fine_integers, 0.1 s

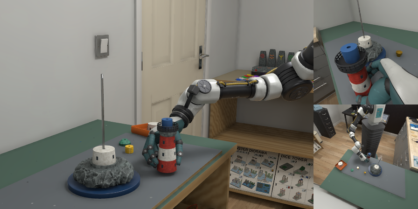R 457 -322 890, 9 70 -71, 99 -13 0, 45, tips 15 15 124, 24 74 125, 6 75 125, -10 42 56, -22 41 52. Base. Camera 764 613 1268, -28 -93 -22, -96 29 1
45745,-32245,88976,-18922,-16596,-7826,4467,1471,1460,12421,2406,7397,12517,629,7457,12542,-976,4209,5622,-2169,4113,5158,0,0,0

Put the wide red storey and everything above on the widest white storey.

45767,-32258,89208,-18917,-16594,-7827,3017,1613,2893,12236,2354,6811,12419,567,6771,12410,-984,4228,5586,-2134,4115,5164,-5,7,-1
